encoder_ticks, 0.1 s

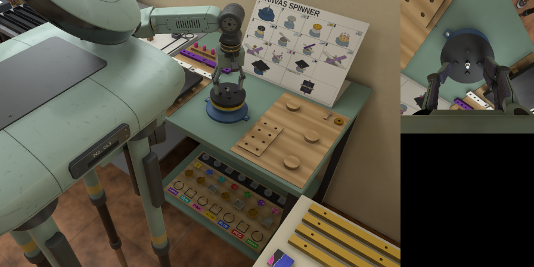R joints -60 105 70 122 66 98 67, 597 -32 99, 0 0 -100, -72 70 0, 70. Torso joints 618. Base. Camera -212 -548 836, 55 44 -71, 61 -79 -1
1368,3241,2839,3438,2803,3168,2813,70,618,0,0,2048

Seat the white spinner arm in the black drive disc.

1339,3249,2822,3402,2792,3192,2823,70,618,0,0,2048
